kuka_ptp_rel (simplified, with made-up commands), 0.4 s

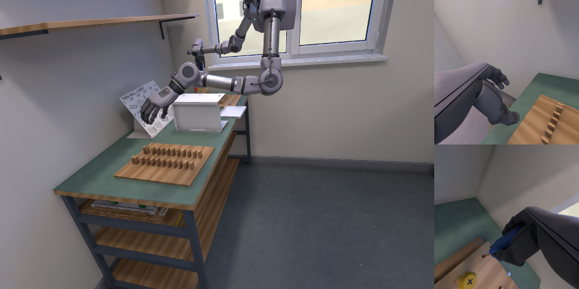R joints 21 40 63 3 -76 70, 463 -701 1054, -1 1 -100, 12 -99 -1, 35, tips 15 20 124, 22 69 125, 5 70 125, -13 68 122, -32 64 110. L joints 0 24 105 -3 -55 60, 541 433 1095, 42 -13 -90, -71 -66 -24, 65, tips 15 -6 124, 24 -87 125, 5 -87 125, -14 -86 122, -36 -87 109. Torso joints 656. Base. Camera 231 1323 1417, 7 -88 -47, -99 -2 -11

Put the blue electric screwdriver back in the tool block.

R: PTP_REL {A1 0.15, A2 -0.73, A3 -1.98, A4 -0.74, A5 1.87, A6 0.20}
R: GRIP(20.1)
L: GRIP(65.2)
